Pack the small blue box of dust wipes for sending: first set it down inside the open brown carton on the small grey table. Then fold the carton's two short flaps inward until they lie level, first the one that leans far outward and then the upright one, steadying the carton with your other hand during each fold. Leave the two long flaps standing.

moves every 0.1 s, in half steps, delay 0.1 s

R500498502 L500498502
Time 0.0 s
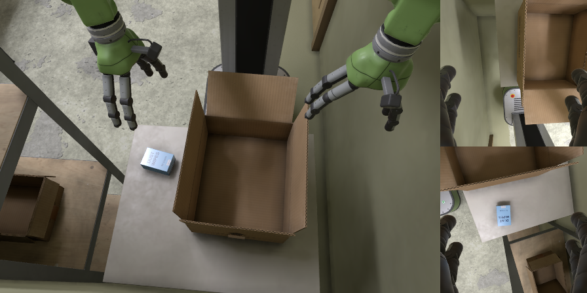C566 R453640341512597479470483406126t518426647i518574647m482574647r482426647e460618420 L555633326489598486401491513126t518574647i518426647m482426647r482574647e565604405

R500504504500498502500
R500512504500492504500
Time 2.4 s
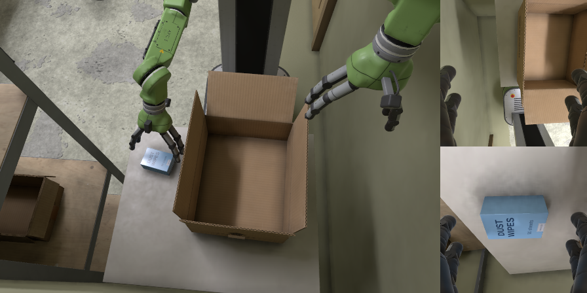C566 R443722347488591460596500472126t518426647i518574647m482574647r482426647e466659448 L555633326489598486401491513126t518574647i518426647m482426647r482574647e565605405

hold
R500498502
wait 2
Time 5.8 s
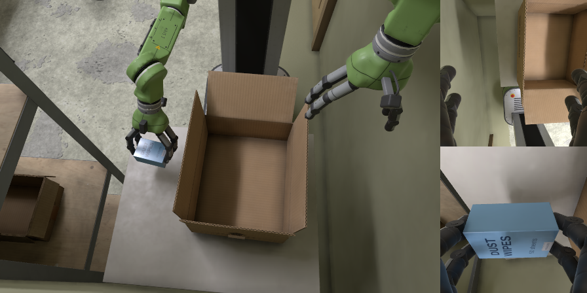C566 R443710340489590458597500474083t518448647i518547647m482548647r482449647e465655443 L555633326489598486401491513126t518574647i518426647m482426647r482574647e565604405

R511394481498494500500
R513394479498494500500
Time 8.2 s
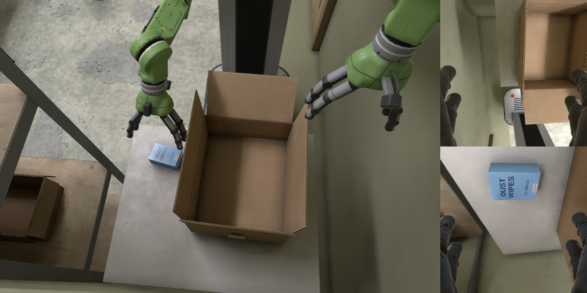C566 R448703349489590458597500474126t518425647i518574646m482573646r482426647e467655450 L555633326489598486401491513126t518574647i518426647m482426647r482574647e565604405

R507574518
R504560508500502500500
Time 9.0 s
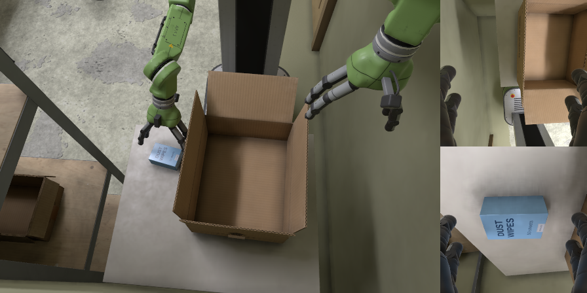C566 R449722351488591459596500472126t518426647i518574646m482573646r482426647e468661453 L555633326489598486401491513126t518574647i518426647m482426647r482574647e565604405

hold
R498506496t500501500i500498500m500498500r500501500
R498518492t500506500i500493500m500493500r500507500
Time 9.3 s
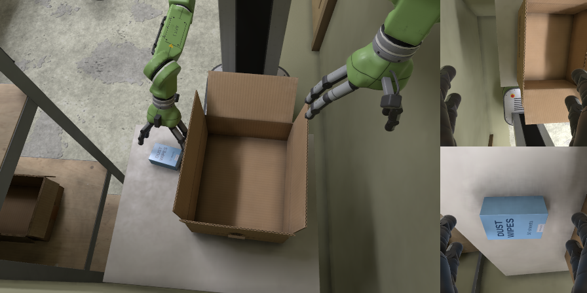C566 R449722351488591459596500472126t518426647i518574646m482573646r482426647e468661453 L555633326489598486401491513126t518574647i518426647m482426647r482574647e565604405

R497532486t500511500i500488500m500488500r500512500e497500478
R495542482500502500500t500511500i500488500m500488500r500511500e495500472
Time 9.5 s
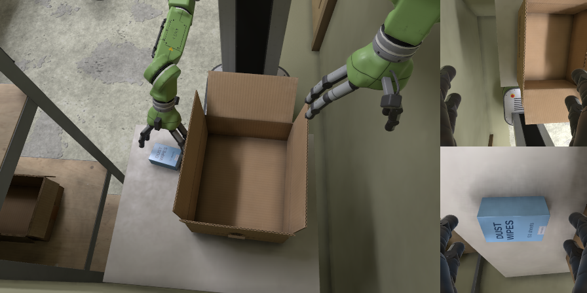C566 R449725350488591459596500472123t518430647i518569647m482569647r482431647e468661452 L555633326489598486401491513126t518574647i518426647m482426647r482574647e565604405

R495534484t500509500i500488500m500488500r500511500
R497524490t500506500i500488500m500488500r500511500
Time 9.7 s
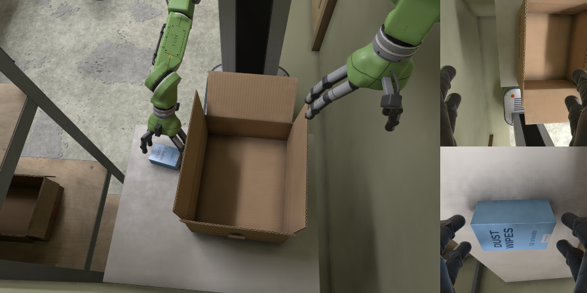C566 R448729348488591460596500471110t518437647i518563647m482562647r482437647e467661449 L555633326489598486401491513126t518574647i518426647m482426647r482574647e565604405

R498510496t500505500i500488500m500488500r500511500
Rt500505500i500488500m500488500r500511500
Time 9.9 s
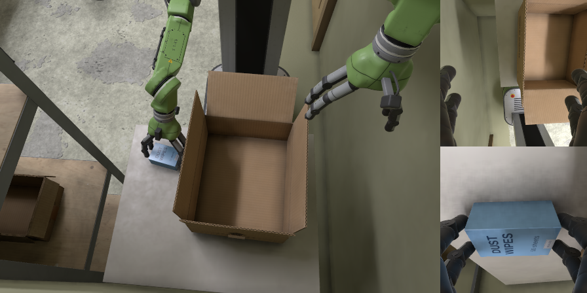C566 R448732346488591460596500471096t518442647i518554647m482553647r482445647e467662447 L555633326489598486401491513126t518574647i518426647m482426647r482574647e565604405

Rt500507499i500495500m500499500r500503500
Rt500508499i500501500m500501500r500499500
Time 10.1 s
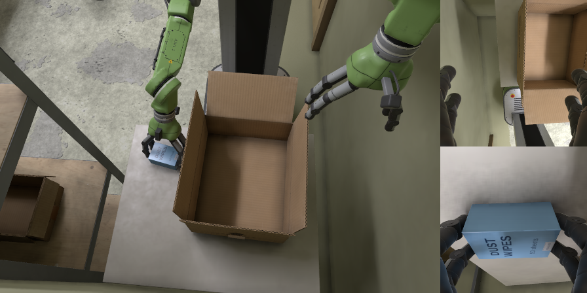C566 R448732346488591460596500471090t518444647i518550647m482550647r482447647e467662447 L555633326489598486401491513126t518574647i518426647m482426647r482574647e565604405

R500498500t500499500i500498500m500498500r500502500
R500498500500500502500t500501501i500487500m500487500r500510500
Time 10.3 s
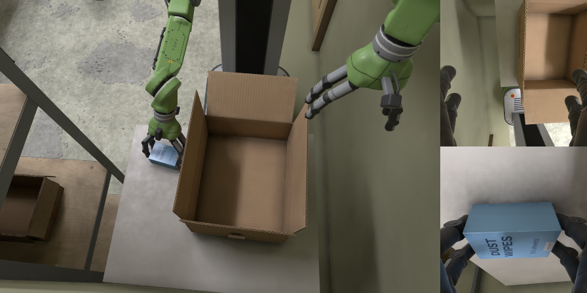C566 R448732346488591460596500471087t518448646i518551647m482551647r482447647e467662447 L555633326489598486401491513126t518574647i518426647m482426647r482574647e565604405

Rt500507501i500478499m500478499r500518500
Rt500514500i500476498m500476498r500524499
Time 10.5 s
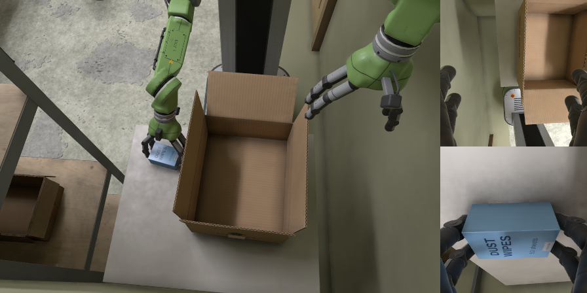C566 R448732346487591460596500471086t518446647i518548647m482548647r482447647e467662447 L555633326489598486401491513126t518574647i518426647m482426647r482574647e565604405

Ri500479498m500479498
Rr500525499
R500496502
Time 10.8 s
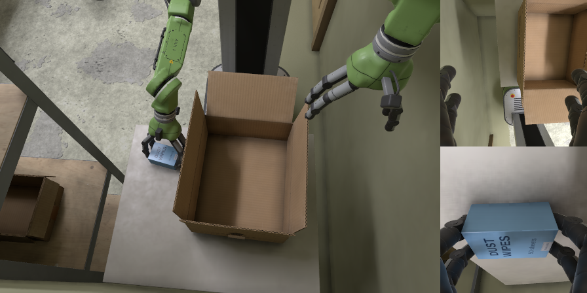C566 R448732346487591460596500471083t518447647i518546647m482547647r482448647e467662447 L555633326489598486401491513126t518574647i518426647m482426647r482574647e565604405

R500490502
R500480502r500524499
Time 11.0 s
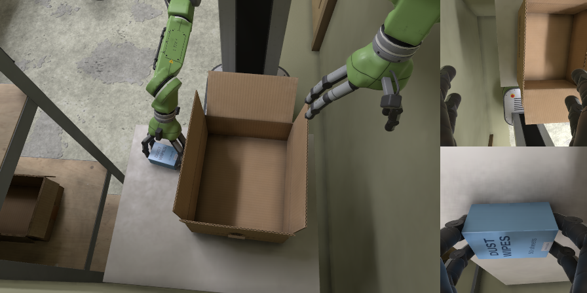C566 R448732346487591460596500471083t518447647i518546647m482547647r482448647e467662447 L555633326489598486401491513126t518574647i518426647m482426647r482574647e565604405

R500466500
R502450498
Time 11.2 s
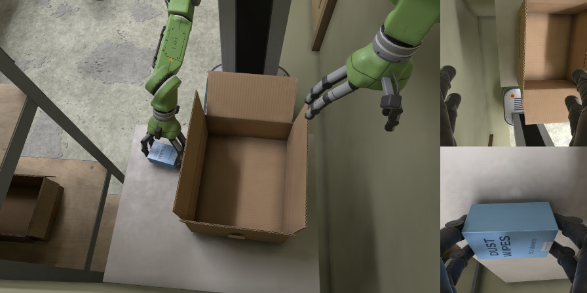C566 R448729346487591460596501471083t518447647i518546647m482547647r482448647e467661447 L555633326489598486401491513126t518574647i518426647m482426647r482574647e565604405

R502428494498498500500
R500414490498496500500
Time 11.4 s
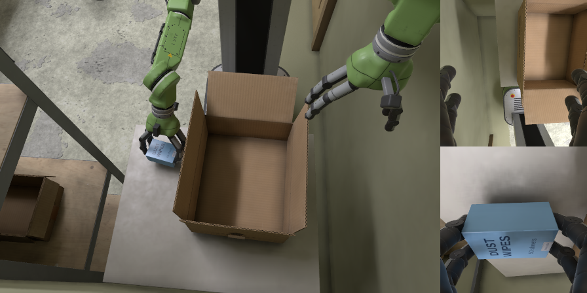C566 R448723345487590459596500471083t518447647i518546647m482547647r482448647e467660447 L555633326489598486401491513126t518574647i518426647m482426647r482574647e565604405

R501406486500496500500
R501400480500494500500
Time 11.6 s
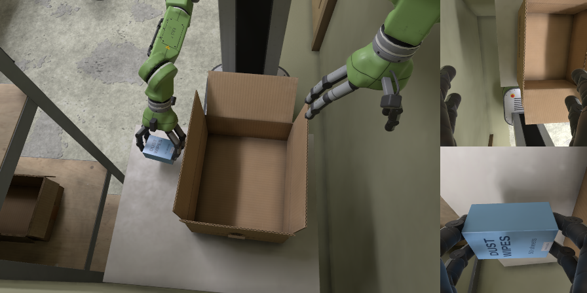C566 R448713344488590458596500473083t518447647i518546647m482547647r482448647e467658447 L555633326489598486401491513126t518574647i518426647m482426647r482574647e565604405

R501396476498492500500
R499396474498494500500
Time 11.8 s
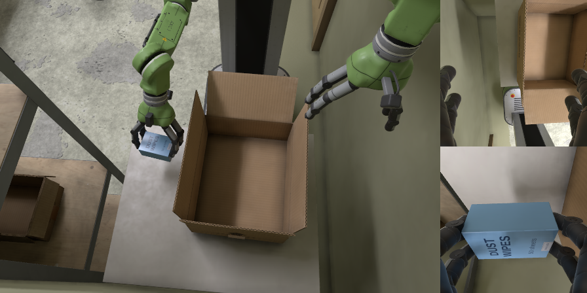C566 R448702342489590458597500475083t518447647i518546647m482547647r482448647e467656445 L555633326489598486401491513126t518574647i518426647m482426647r482574647e565604405

R501396476498494500500
R503396476498492502500
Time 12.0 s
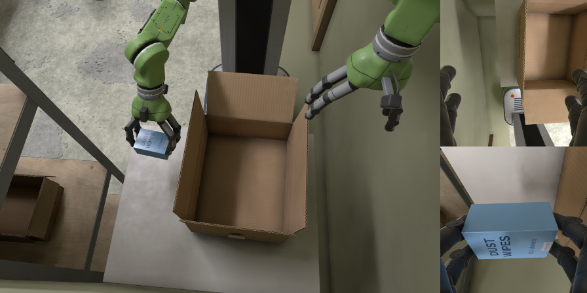C566 R448691339490589456597500477083t518447647i518546647m482547647r482448647e466653442 L555633326489598486401491513126t518574647i518426647m482426647r482574647e565604405

R507398474498492502500
R517408475498494500500
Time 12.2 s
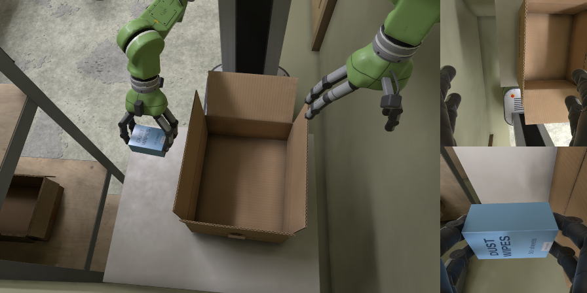C566 R448682336491589455598500480083t518447647i518546647m482547647r482448647e465649438 L555633326489598486401491513126t518574647i518426647m482426647r482574647e565604405

R533420474498494500500
R549430472498494500500
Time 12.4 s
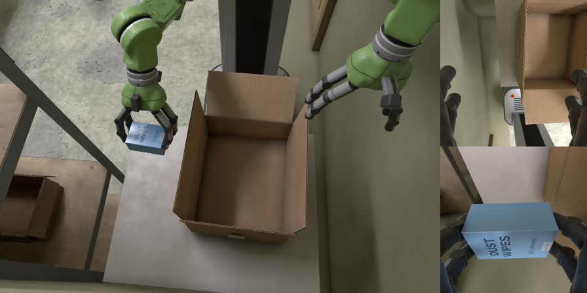C566 R451670333492588454598500482083t518447647i518546647m482547647r482448647e465645433 L555633326489598486401491513126t518574647i518426647m482426647r482574647e565604405

R568446471498494500500
R581460472498494500500
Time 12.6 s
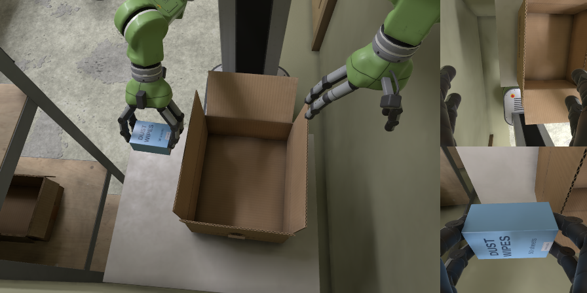C566 R457663329493588453599500485083t518447647i518546647m482547647r482448647e466641429 L555633326489598486401491513126t518574647i518426647m482426647r482574647e565604405

R591474475498494500500
R595486477
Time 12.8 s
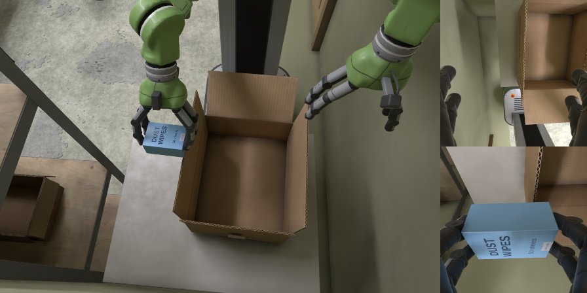C566 R467659326494588453599500487083t518447647i518546647m482547647r482448647e469639426 L555633326489598486401491513126t518574647i518426647m482426647r482574647e565604405

R597500481
R597510485498498498500
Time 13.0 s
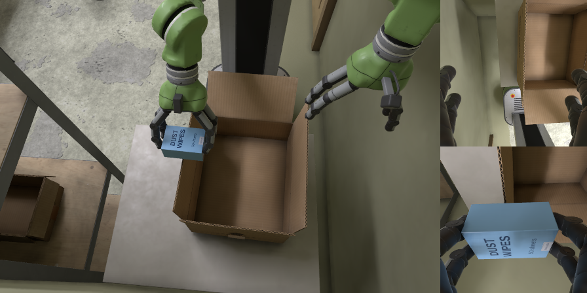C566 R478658323494588453599500488083t518447647i518546647m482547647r482448647e473637423 L556633326489598486401491513126t518574647i518426647m482426647r482574647e565604405

R595520487500498498500
R593526491
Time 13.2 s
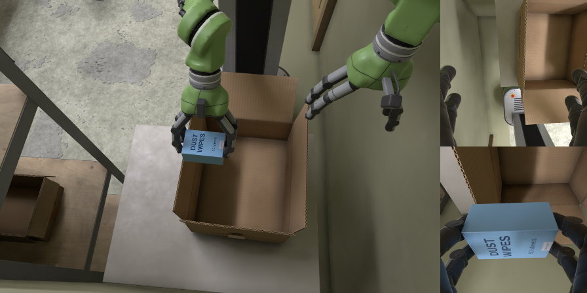C566 R486660322494588453599500488083t518447647i518546647m482547647r482448647e477637421 L556633326489598486401491513126t518574647i518426647m482426647r482574647e565604405

R578524494
R562520495
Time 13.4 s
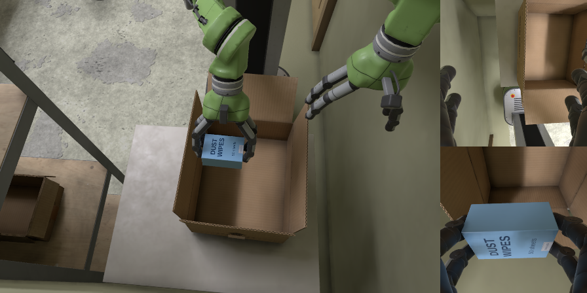C566 R499664321495588453599500488083t518447647i518546647m482547647r482448647e481637419 L556633326489598486401491513126t518574647i518426647m482426647r482574647e565604405

R542512498500498500500
R524508501
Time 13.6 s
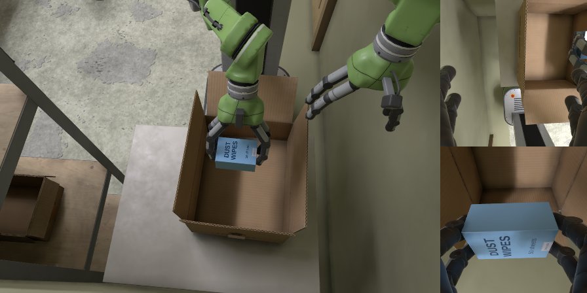C566 R505666320495588453599500489083t518447647i518546647m482547647r482448647e484638418 L556633326489598486401491513126t518574647i518426647m482426647r482574647e565604405

R510502500
hold
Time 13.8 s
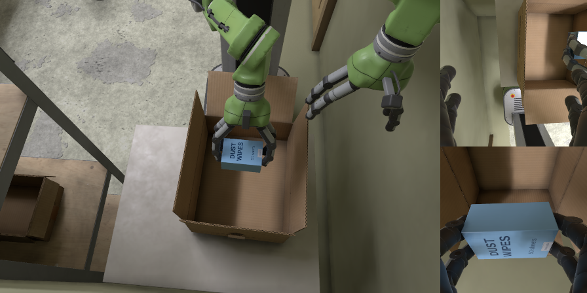C566 R507667320494588454599500489083t518447647i518546647m482547647r482448647e486638418 L556633326489598486401491513126t518574647i518426647m482426647r482574647e565604405

hold
hold
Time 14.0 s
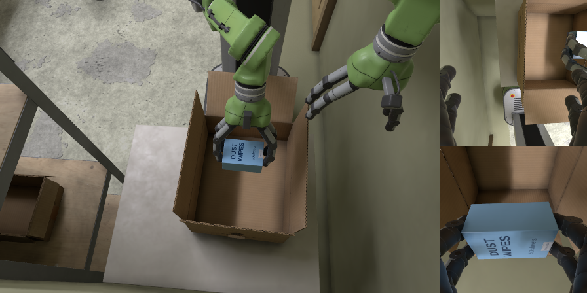C566 R507666319495588453599500489083t518447647i518546647m482547647r482448647e486638417 L556633326489598486401491513126t518574647i518426647m482426647r482574647e566604405

hold
hold
R498498504
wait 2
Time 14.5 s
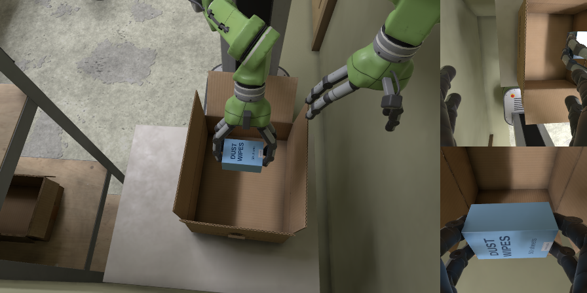C566 R507666320495588453599500489083t518447647i518546647m482547647r482448647e486638418 L556633326489598486401491513126t518574647i518426647m482426647r482574647e566604405

hold
R498514502
R498534502
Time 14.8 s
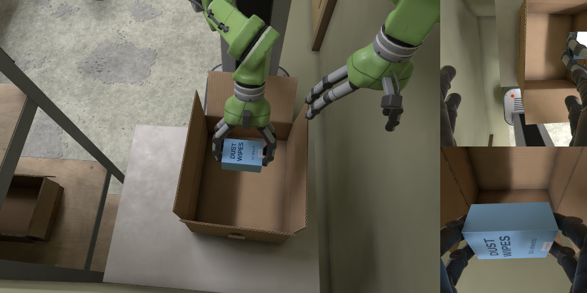C566 R507666320495588453599500489083t518447647i518546647m482547647r482448647e486638418 L556633326489598486401491513126t518574647i518426647m482426647r482574647e566604405

R498564502504502498500
R498588502
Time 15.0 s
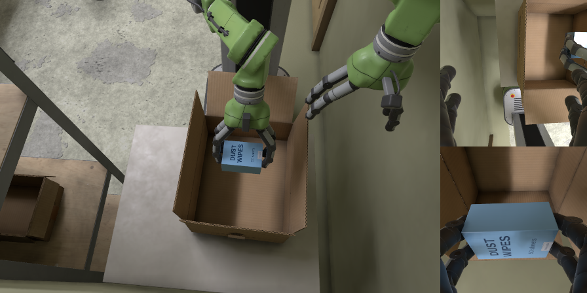C566 R507670320495588453599500489083t518447647i518546647m482547647r482448647e486639418 L556633326489598486401491513126t518574647i518426647m482426647r482574647e566604405

R498602502504500500500
R500606504504500500500
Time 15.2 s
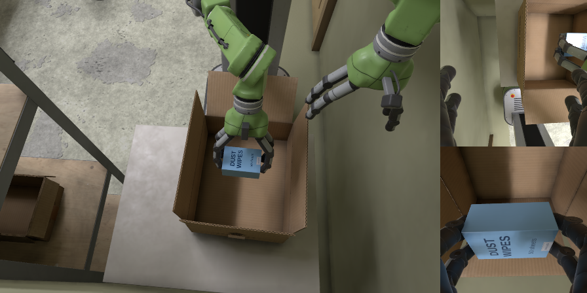C566 R507680319495589455599500488083t518447647i518546647m482547647r482448647e485643419 L556633326489598486401491513126t518574647i518426647m482426647r482574647e566604405

R500608504502500498500
R500608504500500498500
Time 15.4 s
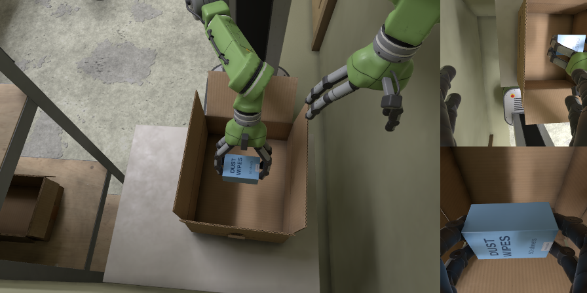C566 R507692319494590457599501488083t518447647i518546647m482547647r482448647e485646419 L556633326489598486401491513126t518574647i518426647m482426647r482574647e565604405

R500608504
R500606504
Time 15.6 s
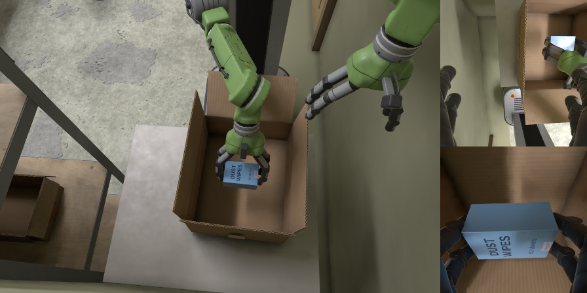C566 R507704320495591458599500488083t518447647i518546647m482547647r482448647e485650419 L556633326489598486401491513126t518574647i518426647m482426647r482574647e565604405

R500594502
R498580502
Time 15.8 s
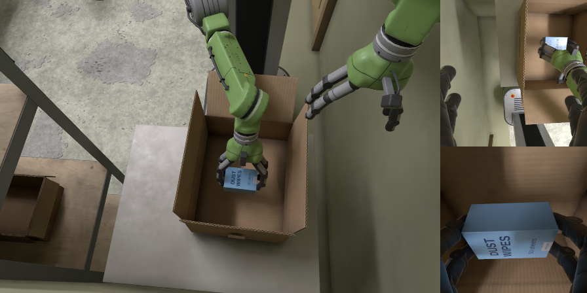C566 R507716320495591458599500488083t518447647i518546647m482547647r482448647e485652419 L556633326489598486401491513126t518574647i518426647m482426647r482574647e565604405

R500554502
R500532504
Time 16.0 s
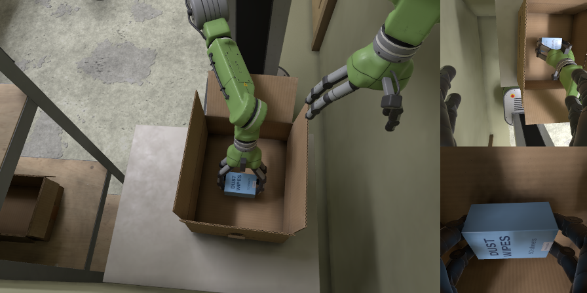C566 R507726320495591458599500488083t518447647i518546647m482547647r482448647e485654418 L556633326489598486401491513126t518574647i518426647m482426647r482574647e565604405

R500514502
R500508502
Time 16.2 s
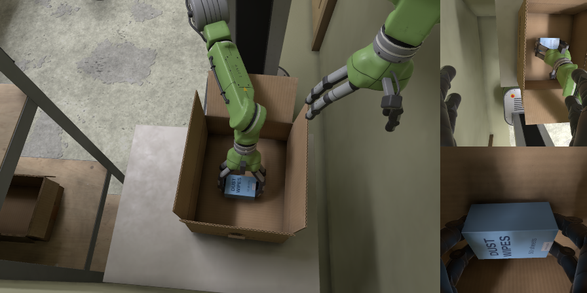C566 R507730320495591458599500488083t518447647i518546647m482547647r482448647e485654418 L556633326489598486401491513126t518574647i518426647m482426647r482574647e565604405

R500500502500500500500
hold
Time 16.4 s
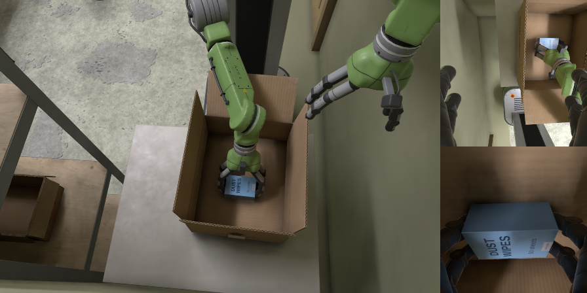C566 R507730320495590458599500488083t518447647i518546647m482547647r482448647e485654417 L556633326489598486401491513126t518574647i518426647m482426647r482574647e566604405

hold
R498498502
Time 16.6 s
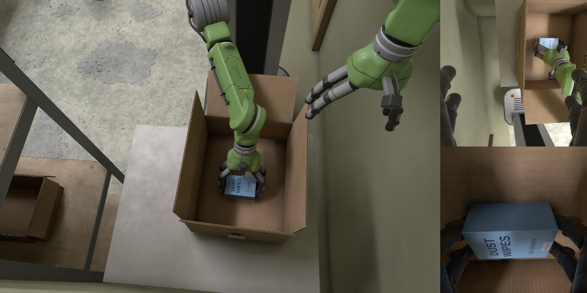C566 R507731320495591458599500488083t518447647i518546647m482547647r482448647e486654417 L556633326489598486401491513126t518574647i518426647m482426647r482574647e566604405

Rt500510501i500485499m500485499r500518500
Rt500503500i500495500m500495500r500506500
R500496502t500499500i500501500m500501500r500499500
R500494502t500499500i500501500m500501500r500499500
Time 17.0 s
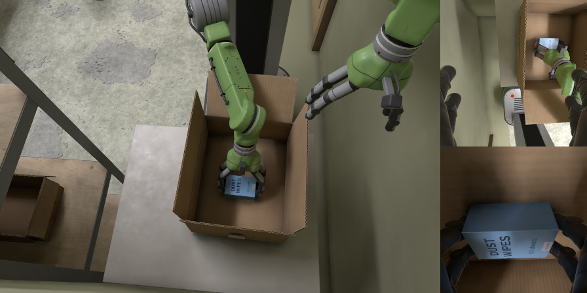C566 R507731320495591458599500488085t518447647i518548647m482548647r482447647e485654417 L556633326489598486401491513126t518574647i518426647m482426647r482574647e566604405

R500492502t500498500i500501500m500501500r500498500
R498484502t500498500i500501500m500501500r500498500
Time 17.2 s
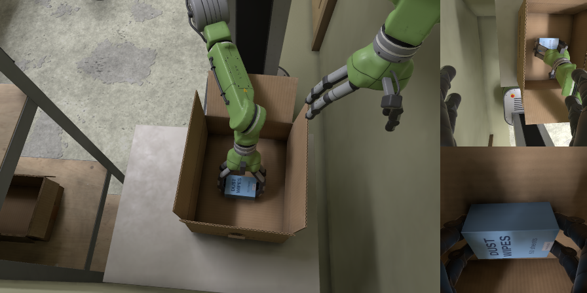C566 R507730320495591458599500488088t518445647i518549647m482549647r482446647e485654417 L556633326489598486401491513126t518574647i518426647m482426647r482574647e566604405

R498472502t500495500i500507500m500507500r500495500
R500450502t500494500i500511500m500510500r500492500
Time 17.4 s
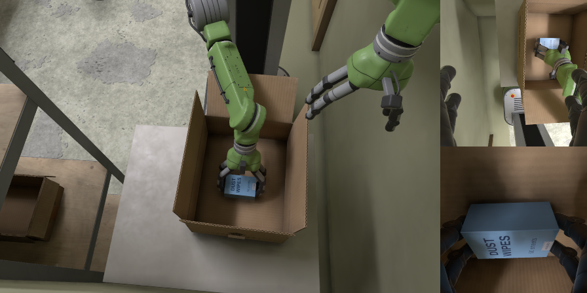C566 R507729320495591458599500488089t518444647i518549647m482550647r482445647e485654418 L556633326489598486401491513126t518574647i518426647m482426647r482574647e566604405

R500430504500500498500t500497500i500509500r500494500
R500410506r500499500
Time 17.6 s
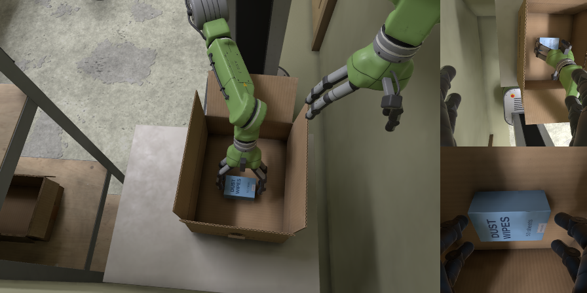C566 R507722320495590458599500488101t518440647i518557647m482557647r482439647e485654419 L556633326489598486401491513126t518574647i518426647m482426647r482574647e566604405

R498396508500500498500t500501500i500501500m500501500r500502500
R500390510500500496500
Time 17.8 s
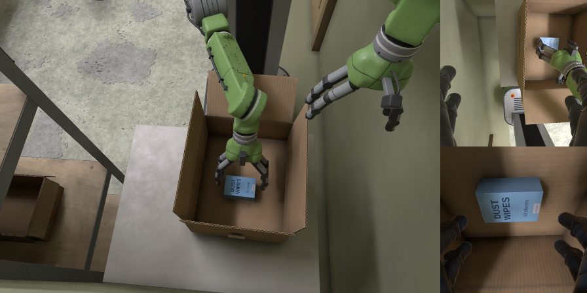C566 R507712320496590457599499488103t518440647i518559647m482559647r482439647e484653420 L556633326489598486401491513126t518574647i518426647m482426647r482574647e566604405

R500390510500500496500
R498388510500500496500r500501500
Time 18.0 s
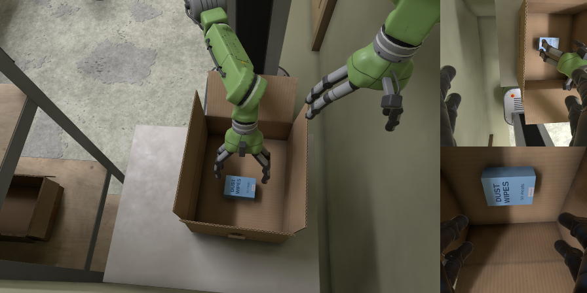C566 R507703321498590457599497488103t518440647i518559647m482559647r482440647e484651421 L556633326489598486401491513126t518574647i518426647m482426647r482574647e566604405

R493390512502500496500
R481394515502500496500
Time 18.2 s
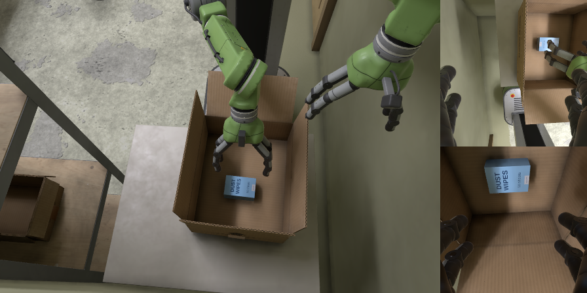C566 R507687322500590457599495489103t518440647i518559647m482559647r482440647e483649422 L556633326489598486401491513126t518574647i518426647m482426647r482574647e565604405

R469402516
R451416520500500498500
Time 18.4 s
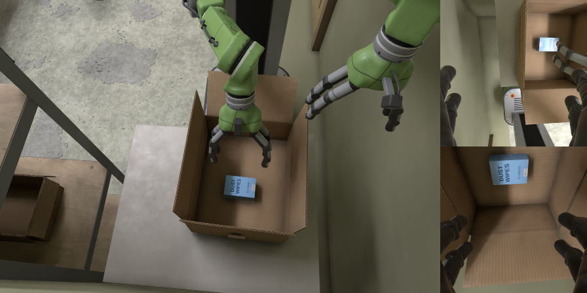C566 R504676324501590457599494489103t518440647i518559647m482559647r482441647e483646421 L556633326489598486401491513126t518574647i518426647m482426647r482574647e565604405

R433434523
R417458524
